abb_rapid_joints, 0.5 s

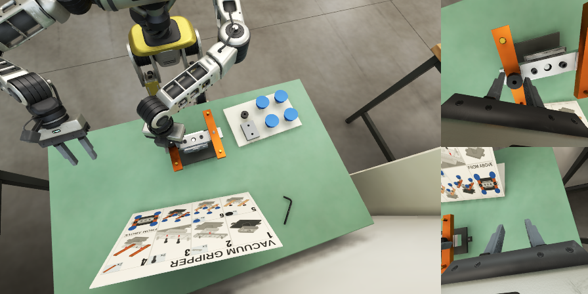R joints 62 72 -56 118 -117 73 42, 491 -318 187, 58 2 -82, 4 -100 0, 43. L joints 87 -5 -90 59 -92 89 -144, 490 -72 121, 0 0 -100, 46 89 0, 39. Torso joints 415. Base. Camera 758 -6 762, -30 13 -94, 30 95 4
T_ROB_R: MoveAbsJ [61.8,72.2,-55.8,117.9,-117.2,73.5,42.1], vmax, fine, tool0;
T_ROB_R: g_MoveTo 43.5;
T_ROB_L: MoveAbsJ [87.4,-4.8,-89.8,58.9,-92.4,89.0,-143.9], vmax, fine, tool0;
T_ROB_L: g_MoveTo 39.4;
Set_torso [414.8];
Set_base [0.0,0.0,0.0];

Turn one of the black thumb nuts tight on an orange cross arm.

T_ROB_R: MoveAbsJ [62.0,72.1,-55.7,117.9,-117.0,73.7,42.0], vmax, fine, tool0;
T_ROB_L: MoveAbsJ [86.4,-4.9,-87.7,58.7,-94.4,90.3,-85.1], vmax, fine, tool0;
Set_torso [413.3];
Set_base [0.2,-0.1,0.0];
